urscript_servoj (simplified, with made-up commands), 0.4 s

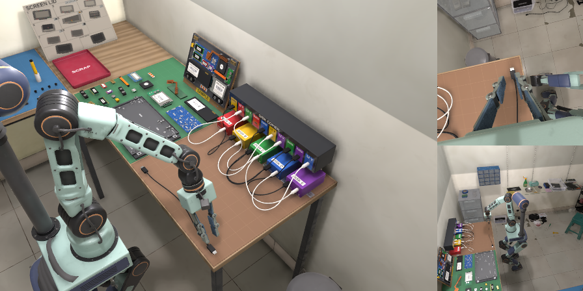R joints -6 0 -28 133 -27 41 85, 330 -212 69, 3 -34 -94, -100 -6 -1, 27. Torso joints 234. Base. Camera -32 -771 1082, 42 59 -69, 80 -59 -1
servoj([-0.0971, 0.0067, -0.4811, 2.3192, -0.4757, 0.7139, 1.4763])
rq_move(204)
set_torso([0.234])
set_base([0.000, 0.000, 0.0000])

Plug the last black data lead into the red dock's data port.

servoj([-0.0810, 0.0311, -0.4957, 2.3316, -0.4761, 0.6856, 1.5005])
